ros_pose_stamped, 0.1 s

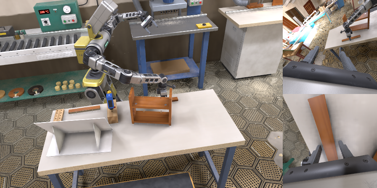R 559 -182 17, 0 0 -100, 27 -96 0, 56. L 451 269 415, 58 -73 -36, -71 -23 -67, 70. Base. Camera 671 -1592 1194, -15 77 -62, 99 14 -7
right_pose: {position: {x: 0.5587, y: -0.1816, z: 0.0170}, orientation: {x: -0.990, y: -0.138, z: 0.000, w: 0.001}}
right_gripper: {position: 0.0562}
left_pose: {position: {x: 0.4513, y: 0.2688, z: 0.4155}, orientation: {x: 0.545, y: -0.618, z: 0.565, w: 0.029}}
left_gripper: {position: 0.0698}
base: {forward: 0.0000, left: 0.0000, turn_left: 0.000}

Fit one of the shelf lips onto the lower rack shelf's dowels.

right_pose: {position: {x: 0.5589, y: -0.1812, z: 0.0135}, orientation: {x: -0.991, y: -0.135, z: -0.001, w: 0.001}}
left_pose: {position: {x: 0.4514, y: 0.2690, z: 0.4153}, orientation: {x: 0.545, y: -0.618, z: 0.565, w: 0.029}}
base: {forward: -0.0001, left: 0.0000, turn_left: 0.000}
